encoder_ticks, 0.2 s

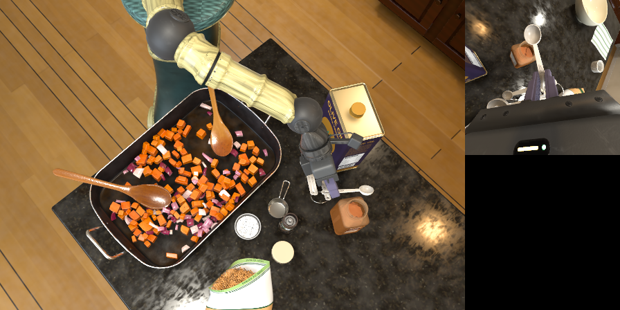R joints -9 66 62 73 95 -40 -12, 642 464 246, 46 43 -77, 85 4 53, 11. Torso joints 855. Camera 940 237 1239, -35 -1 -94, -5 100 1
1944,2803,2751,2884,3124,1592,1911,11,855

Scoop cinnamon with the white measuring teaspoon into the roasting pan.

1950,2802,2754,2892,3103,1616,1824,0,855
